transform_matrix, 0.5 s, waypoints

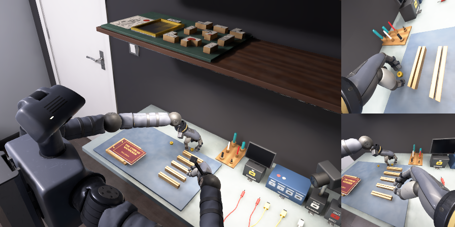R 497 -213 147, -7 70 -71, 100 9 0, 4, tips 15 37 124, 23 56 126, 6 56 125, -10 40 66, -22 39 59. L 726 -44 27, 0 0 -100, -77 64 0, 34, tips 15 -22 125, 24 -71 125, 6 -71 125, -10 -40 67, -21 -39 59. Base. Camera -145 -678 1002, 60 56 -57, 69 -72 3
right matrix: -0.066 0.996 -0.066 0.497 0.706 0.093 0.702 -0.213 0.705 0.000 -0.709 0.147; gripper: 0.004; thumb: 0.015 0.037 0.124; index: 0.023 0.056 0.126; middle: 0.006 0.056 0.125; ring: -0.010 0.040 0.066; little: -0.022 0.039 0.059
left matrix: -0.636 -0.771 0.000 0.726 -0.771 0.636 -0.001 -0.044 0.000 -0.001 -1.000 0.027; gripper: 0.034; thumb: 0.015 -0.022 0.125; index: 0.024 -0.071 0.125; middle: 0.006 -0.071 0.125; ring: -0.010 -0.040 0.067; little: -0.021 -0.039 0.059
base: 0.000 0.000 0.000

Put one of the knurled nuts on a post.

right matrix: -0.066 0.996 -0.067 0.497 0.706 0.094 0.702 -0.213 0.705 -0.001 -0.709 0.147; index: 0.024 0.056 0.125; little: -0.021 0.038 0.059
left matrix: -0.636 -0.772 0.001 0.726 -0.772 0.636 -0.002 -0.044 0.001 -0.002 -1.000 0.029; gripper: 0.023; thumb: 0.015 -0.027 0.124; index: 0.024 -0.065 0.125; middle: 0.006 -0.066 0.125; little: -0.022 -0.039 0.059
